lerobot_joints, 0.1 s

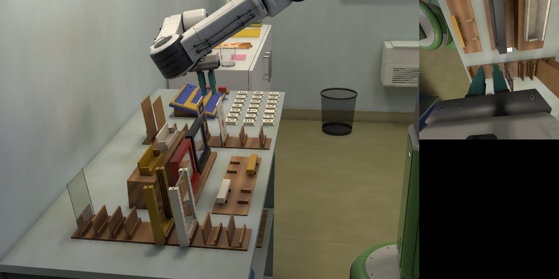R joints -33 61 96 115 -69 -98 5, 605 -186 233, -14 0 -99, 99 4 -14, 20. Torso joints 558. Base. Camera 187 1586 778, 21 -91 -37, -98 -22 -3
{"j1.pos": -32.8, "j2.pos": 60.7, "j3.pos": 96.1, "j4.pos": 114.9, "j5.pos": -69.2, "j6.pos": -98.0, "j7.pos": 4.6, "grip.pos": 22, "t1.pos": 557.9, "forward.pos": 0.0, "left.pos": 0.0, "turn_left.pos": 0.0}

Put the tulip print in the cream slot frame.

{"j1.pos": -22.7, "j2.pos": 59.5, "j3.pos": 92.7, "j4.pos": 108.2, "j5.pos": -68.2, "j6.pos": -97.1, "j7.pos": 2.1, "grip.pos": 22, "t1.pos": 557.9, "forward.pos": 0.1, "left.pos": 0.0, "turn_left.pos": 0.0}
